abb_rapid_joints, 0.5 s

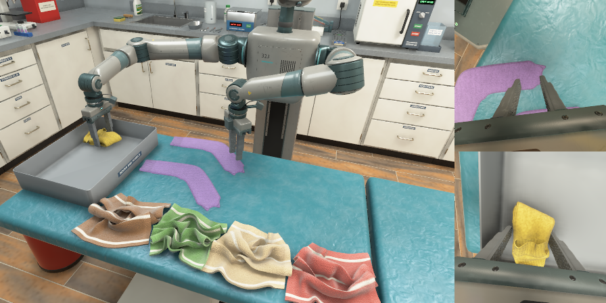R joints 71 82 -79 84 88 -82 92, 496 -683 21, 0 0 -100, 100 0 0, 84. L joints 102 5 -107 107 98 -71 53, 479 -78 72, 0 0 -100, 71 70 0, 44. Torso joints 568. Base. Camera 1402 169 724, -79 -24 -56, -31 95 3
T_ROB_R: MoveAbsJ [71.3,81.9,-79.0,83.8,88.1,-82.3,92.1], vmax, fine, tool0;
T_ROB_R: g_MoveTo 83.6;
T_ROB_L: MoveAbsJ [102.4,5.1,-107.1,106.8,97.6,-71.1,53.2], vmax, fine, tool0;
T_ROB_L: g_MoveTo 43.7;
Set_torso [567.6];
Set_base [0.0,0.0,0.0];

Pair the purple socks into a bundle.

T_ROB_R: MoveAbsJ [76.7,82.9,-74.3,86.3,88.1,-92.5,91.4], vmax, fine, tool0;
Set_base [-0.1,-0.2,0.0];
